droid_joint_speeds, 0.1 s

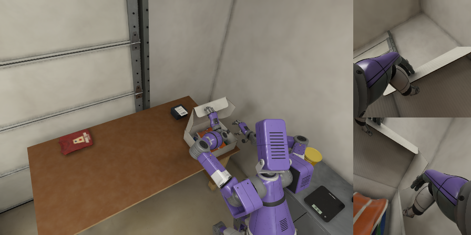R joints 98 65 -83 128 2 -67 97, 576 -211 201, 61 6 -79, 78 -18 59, 64, tips 15 7 124, 21 86 125, 4 86 125, -12 86 122. L joints 131 18 -117 97 -14 -82 121, 688 -4 348, 95 -5 -32, -32 -3 -95, 41, tips 15 -19 124, 21 -73 125, 4 -77 126, -13 -74 121. Torso joints 406. Base. Camera -205 756 1390, 62 -35 -70, -42 -91 8

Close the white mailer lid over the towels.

[0.00, 0.01, 0.00, 0.02, 0.00, -0.01, 0.00, 0.33, 0.000, 0.000, 0.000, 0.000, 0.000, 0.000, 0.000, 0.000, 0.000, 0.000, 0.000, 0.000, 0.01, 0.01, 0.00, 0.03, 0.00, -0.02, -0.01, 0.63, 0.000, 0.000, 0.000, 0.000, 0.000, 0.000, -0.001, 0.012, -0.008, 0.000, -0.014, 0.000, 0.000, 0.000, 0.000, 0.00]
